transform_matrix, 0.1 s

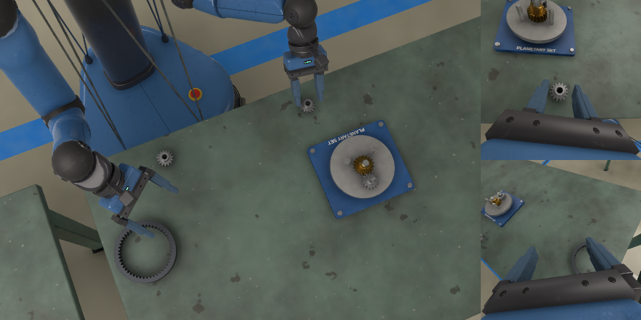R 506 -144 188, 60 37 -71, 52 -86 0, 94. L 434 302 51, 63 -22 -74, -32 -95 0, 46. Base. Camera 733 -98 1387, -19 13 -97, 53 85 1
right matrix: 0.607 0.516 0.605 0.506 0.362 -0.857 0.367 -0.144 0.707 -0.003 -0.707 0.188; gripper: 0.094
left matrix: 0.703 -0.322 0.634 0.434 -0.238 -0.947 -0.217 0.302 0.671 0.002 -0.742 0.051; gripper: 0.046
base: 0.000 0.000 0.000

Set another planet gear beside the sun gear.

right matrix: 0.607 0.516 0.605 0.506 0.362 -0.857 0.367 -0.144 0.707 -0.004 -0.707 0.188
left matrix: 0.702 -0.322 0.635 0.436 -0.238 -0.947 -0.217 0.301 0.671 0.001 -0.742 0.048; gripper: 0.034
